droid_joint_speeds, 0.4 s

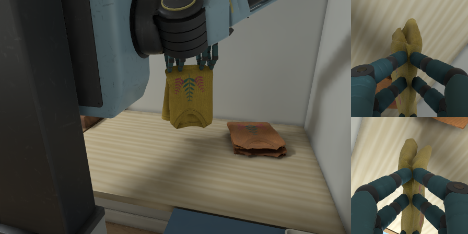R joints 123 47 -119 102 -71 76 17, 498 -207 293, 9 6 -99, -86 -50 -11, 0, tips 19 -5 131, 19 11 133, -19 10 132, -19 -7 131. L joints 98 -7 -86 73 -89 97 110, 441 -109 292, 10 5 -99, 86 50 11, 0, tips 18 7 131, 19 -9 132, -19 -9 132, -19 9 132. Torso joints 756. Base. Camera -401 -365 465, 89 27 -38, 28 -96 -2

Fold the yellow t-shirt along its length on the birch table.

[-0.06, -0.35, 0.00, -0.07, -0.07, -0.20, 0.76, 1.00, 0.000, 0.000, 0.000, 0.000, 0.000, 0.000, 0.000, 0.000, 0.000, 0.000, 0.000, 0.000, -0.03, 0.47, -0.07, 0.34, -0.13, -0.13, -0.63, 1.00, 0.000, 0.000, 0.000, 0.000, 0.000, 0.000, 0.000, 0.000, 0.000, 0.000, 0.000, 0.000, 0.001, 0.000, 0.000, 0.000]
